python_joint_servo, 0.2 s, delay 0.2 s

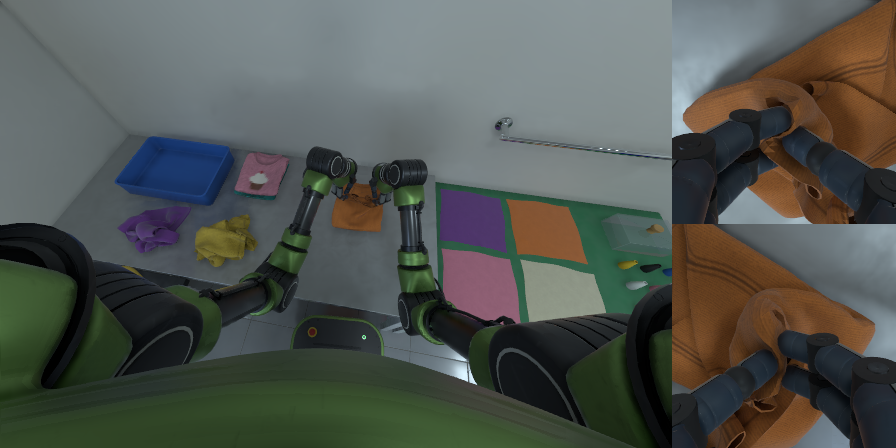R joints -11 11 110 13 -80 164, 570 -97 105, 5 3 -100, -86 -50 -6, 0, tips 0 -12 145, 12 5 147, -12 4 146. L joints -19 16 103 15 -78 161, 580 17 105, 4 -4 -100, 76 -65 6, 0, tips 0 8 145, 12 -5 147, -12 -4 146. Torso joints 598. Base. Head 5 62. Camera 98 5 784, 46 4 -88, 9 -100 0
right.servo_j([-0.193, 0.199, 1.918, 0.233, -1.393, 2.857])
right.gripper.move(0.000)
right.move_thumb(0.000, -0.012, 0.145)
right.move_index(0.012, 0.005, 0.147)
right.move_middle(-0.012, 0.004, 0.146)
left.servo_j([-0.330, 0.286, 1.798, 0.260, -1.368, 2.812])
left.gripper.move(0.000)
left.move_thumb(0.000, 0.008, 0.145)
left.move_index(0.012, -0.005, 0.147)
left.move_middle(-0.012, -0.004, 0.146)
torso.move(0.598)
base.move(0.000, 0.000, 0.000)
head.move(0.089, 1.083)

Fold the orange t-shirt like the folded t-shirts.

right.servo_j([-0.180, 0.245, 1.747, 0.224, -1.272, 2.843])
right.move_thumb(0.000, 0.007, 0.137)
right.move_index(0.012, -0.010, 0.140)
right.move_middle(-0.012, -0.009, 0.140)
left.servo_j([-0.320, 0.334, 1.620, 0.253, -1.237, 2.797])
left.move_thumb(0.000, -0.008, 0.137)
left.move_index(0.012, 0.010, 0.140)
left.move_middle(-0.012, 0.009, 0.140)
